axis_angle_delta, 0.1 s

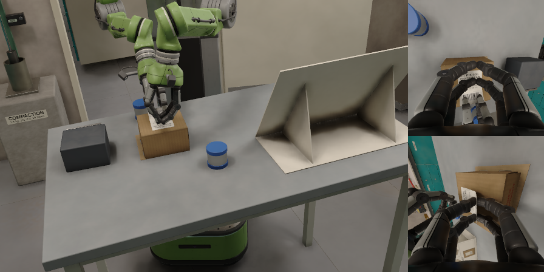R 439 -19 100, 65 23 -73, -69 -24 -69, 0, tips 19 -4 145, 18 5 145, -18 5 146, -18 -4 145. L 519 3 118, 18 -21 -96, 28 -93 25, 0, tips 19 7 146, 18 -6 146, -18 -6 146, -18 7 145. Base. Camera 1475 223 635, -85 -10 -52, -7 99 -8

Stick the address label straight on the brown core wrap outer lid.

right position: -0.1 0.0 -0.4; rotation: 0.20 0.98 -0.02 0.1; gripper: 0.1; thumb: 0.0 3.0 -2.2; index: 0.0 -4.2 -3.4; middle: 0.0 -4.4 -3.7; ring: 0.0 4.3 -3.9
left position: -0.4 -0.1 -0.8; rotation: -0.53 -0.82 0.23 0.1; gripper: 0.1; thumb: 0.0 -0.3 -0.1; index: 0.0 0.4 -0.2; middle: 0.0 0.3 -0.1; ring: 0.0 -0.3 -0.1
base: 0.0 0.0 0.0
